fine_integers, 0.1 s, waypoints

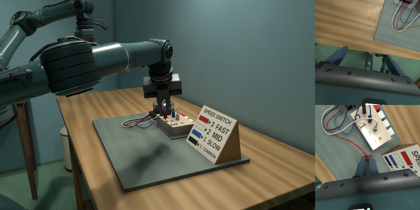R 592 -125 116, 21 31 -93, 93 -36 8, 11. L 420 254 256, 0 0 -100, 0 -100 0, 110. Base. Camera 284 -840 354, 35 90 -27, 93 -38 -3
59170,-12501,11568,-24215,-16871,-5339,1088,42004,25387,25590,31410,13,-11,11000,0,0,0

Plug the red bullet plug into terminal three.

61415,-11075,11647,-23267,-14828,-7720,0,42005,25393,25581,31412,13,-14,11000,30,7,1
